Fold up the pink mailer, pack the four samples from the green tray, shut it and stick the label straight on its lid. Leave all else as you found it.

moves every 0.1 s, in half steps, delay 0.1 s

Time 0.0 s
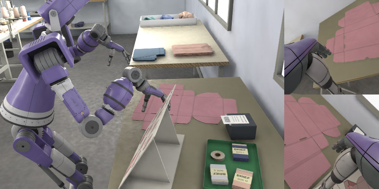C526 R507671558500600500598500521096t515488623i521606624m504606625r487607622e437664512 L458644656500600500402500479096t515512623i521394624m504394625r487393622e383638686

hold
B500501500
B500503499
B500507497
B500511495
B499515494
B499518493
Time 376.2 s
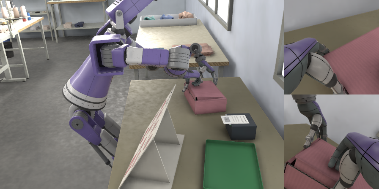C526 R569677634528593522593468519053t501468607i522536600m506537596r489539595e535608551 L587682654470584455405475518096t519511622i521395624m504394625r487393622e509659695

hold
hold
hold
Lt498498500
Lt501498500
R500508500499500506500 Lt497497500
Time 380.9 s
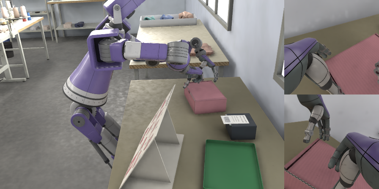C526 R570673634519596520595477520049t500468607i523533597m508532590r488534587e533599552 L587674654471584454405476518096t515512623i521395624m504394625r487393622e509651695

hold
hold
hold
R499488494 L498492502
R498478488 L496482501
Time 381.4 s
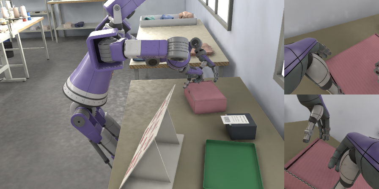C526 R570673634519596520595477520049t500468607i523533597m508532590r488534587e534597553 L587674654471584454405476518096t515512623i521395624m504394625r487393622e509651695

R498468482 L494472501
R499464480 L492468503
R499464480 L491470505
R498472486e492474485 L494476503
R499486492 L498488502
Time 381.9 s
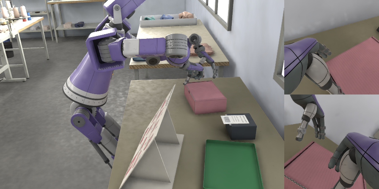C526 R570665629519596520595477520049t500468607i523533597m508532590r488534587e532591547 L585667654471584454404476517096t515512623i521395624m504394625r487393622e509650696

R500496498 L500496500
hold
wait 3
Lm500507500r500502500
Li498500500m500533494r500521501
Li496500500m501555473r501552487
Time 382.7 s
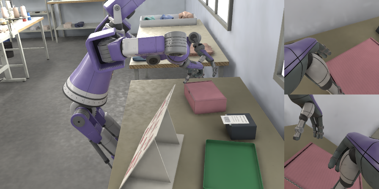C526 R570663628519596520595477520049t500468607i523533597m508532590r488534587e531589546 L585665655471584454405476518096t515512623i521395624m504395625r487393622e510650697

Li495500500m502551457r503563457
Lm503529460r503543447
Lr502515458
Lr501502485
Lm500501494r500500495
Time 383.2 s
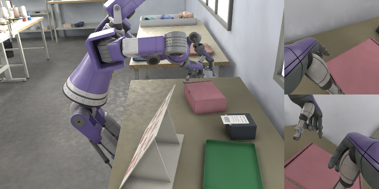C526 R570663628519596520595477520049t500468607i523533597m508532590r488534587e531589546 L585665655471584454405476518072t515512623i516394624m506456580r490460572e510650697

R500498498t514500503i497512516m497510520r501508517 Lt500493502i500502501m500500496
R503492490t515506508i498529529m496528535r499526534 L499494496500500498500t500487501i500508501r500499498
R505484480500502498500t512510510i499530525 L498488488501502494500t500484501i500511501
R509472465501502494500t504511507i501519512 L496486471500502488500i500512501
R513460451501504492500t501510506i501502502m500506503e474474450 L492484455498502482500t499490500i499513500
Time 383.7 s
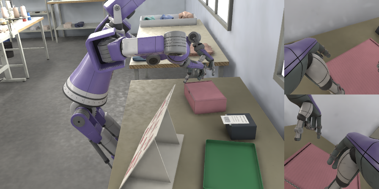C526 R570662626519596520595477519067t514473615i520557623m504553622r488554618e530588544 L585664654472585455404478518056t515500625i515403625m506456575r490460567e509650697

R515448435501504492500t500509505e464472439 L488486438499504476500t499488500i499513500
R516440427501506490500t500507504i500497500e456470434 L488488428500506470500t500486500i500512500
R518442424501506490500t500506503e450470435 L484494421500506468500t500489500i500512500
R520438424501506490500t500509503 L487492419501504466500t500491500i500512500
R519440422501506490500t500512502 L485498417501504466500t500492500i500512500
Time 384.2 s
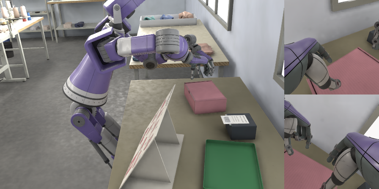C526 R575648610528594520594469515058t515486622i521559625m504559625r487560621e520581529 L583661637491589455402501522029t515483625i515421625m506456575r490460566e505656692

R519436422502506488500t500511501 L485494417499506464500t500493500i500505500
R519442422501506490500t500510500e438506437 L485498417499506464500t500497500i500504500
R521448420501506490500t500511500 L487500419499504466500i500503499e475520474
R524454414502506488500t500512500 L487504419499506466500t501492498i501511498m500500498r500500498e480516483
R522462412502506488500t500513500e438532451 L485510419501506466500t500497499i500503499m500500499r500500499e483514488
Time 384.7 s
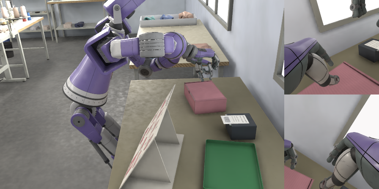C526 R580632589538590519591460509042t515503625i521559625m504559625r487560621e504580512 L580660615518588455409532526016t515475625i515432625m506456575r490460566e498664683

R522466408502508488500t500514500 L485510417501506466500t501492498i501506499m500500498r500500498e489510488
R523472406502508488500t500516500 L487510419499504466500t500503501i500495501m500500501r500500501e490508485
R522472408502506486500t500516500 L486512421499506466500e482514467
R522472410502506486500t500515500 L486514421499506466500i499495501e472522450
R521474418502506488500t500508498i500496499m500498499 L488512428500504470500
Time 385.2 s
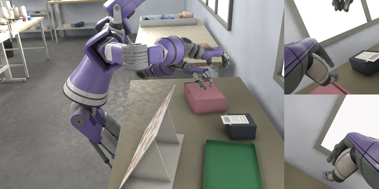C526 R586623564549585518586449503020t515524625i521559625m504559625r487560621e488587501 L577662594542578454425559530010t515471624i516435625m506456574r490460566e495667678

R517480432501506492500t500502500i500501500m501500500 L488510440500504474500
R513484451501504494500t500504499i500499500m500499500 L491506458500504482500
R508490469501504494500t501511497i500496498m500498499 L495504475500502488500
R504494484t500501500i500501500m500501500 L500502488
Rt500498501
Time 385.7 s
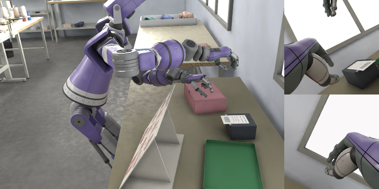C526 R591618548557581517582443499007t515536623i521557625m504558625r487560621e481591498 L575664579556568452440573533013t515473625i515433625m506456574r490460566e489671667

Rt499495502m500502501
hold
hold
hold
B500498500
B500493499
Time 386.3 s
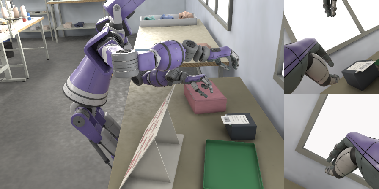C526 R591617547557580516582442499011t515534624i521559625m504560625r487560621e480592498 L575664579556567452440573532013t515473625i515433625m506456574r490460566e488671666

B500486498
B500478496
B500472495
B500469495
B500467495
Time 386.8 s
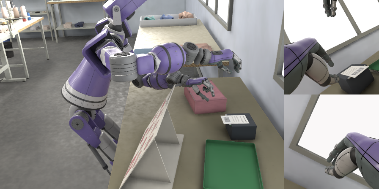C526 R590617535557581516582442498011t515534624i521559625m504560625r487560621e479591489 L575664567556567451441573533013t515473625i515433625m506456574r490460566e489671657

B500467495
B500470496
B500475496
B500480497
B500488498
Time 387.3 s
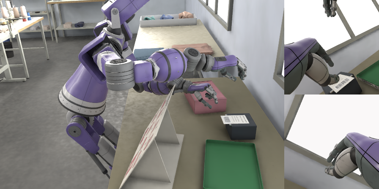C526 R589618517557580515582442496011t515534624i521559625m504560625r487560621e477592472 L574664549555567450441573534013t515473625i515433625m506456574r490460566e490671640

B500495499
hold
hold
hold
hold
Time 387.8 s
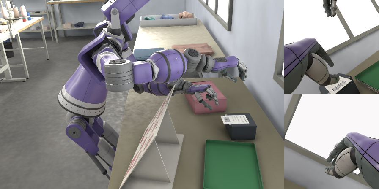C526 R589617515557580515582442496011t515534624i521559625m504560625r487560621e477591469 L574664547555567450441573534013t515473625i515433625m506456574r490460566e490671637

hold
hold
hold
L502506500498500498500
L502514500497500496500
L506526503495500493500
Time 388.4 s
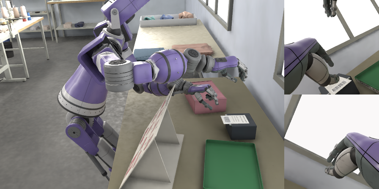C526 R589617515557580515582442496011t515534624i521559625m504560625r487560621e477591469 L574664547555566450442574534013t515473625i515433625m506456574r490460566e490671636

L508532503491500491500
L512542504487500488500
L512548504488500486500
L514548502490500487500
L514540498491502489500
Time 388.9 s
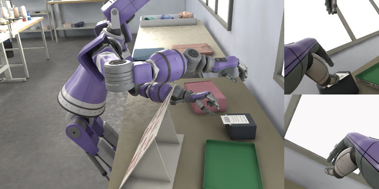C526 R589617515557581515582442496011t515534624i521559625m504560625r487560621e477591469 L577673547561557444449582527013t515473625i515433625m506456574r490460566e482674632

L517530494493502493500
L519522491
L524512487498500498500
L524506487
L522502487
